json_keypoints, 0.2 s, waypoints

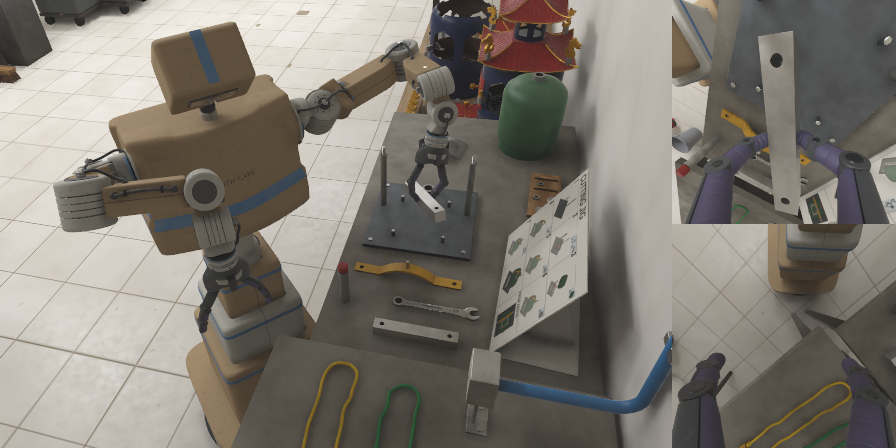R 390 -123 199, 0 0 -100, 0 100 0, 126, tips 0 -74 146, 0 74 147. L 246 470 150, 13 -27 -95, 27 93 -23, 25, tips 0 21 146, 0 -20 146. Base. Camera 1155 -266 1066, -67 34 -65, 50 87 -6
{"right": {"points": [390.0, -122.7, 318.8, 389.7, -196.1, 199.0, 389.7, -50.0, 198.6], "thumb": [0.0, -74.4, 146.1], "index": [0.0, 73.6, 146.7]}, "left": {"points": [230.1, 503.1, 263.8, 252.1, 491.0, 144.4, 240.1, 449.3, 154.7], "thumb": [0.0, 21.1, 145.6], "index": [0.0, -20.0, 145.6]}, "base": [0.0, 0.0, 0.000]}

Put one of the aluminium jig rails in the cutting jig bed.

{"right": {"points": [390.1, -122.7, 318.6, 389.9, -196.0, 198.8, 389.9, -49.9, 198.4]}, "left": {"points": [198.7, 490.3, 232.2, 199.6, 473.9, 112.4, 183.8, 449.5, 119.3], "thumb": [0.0, -9.3, 130.7], "index": [0.0, 20.2, 122.3]}, "base": [0.0, -0.2, 0.000]}
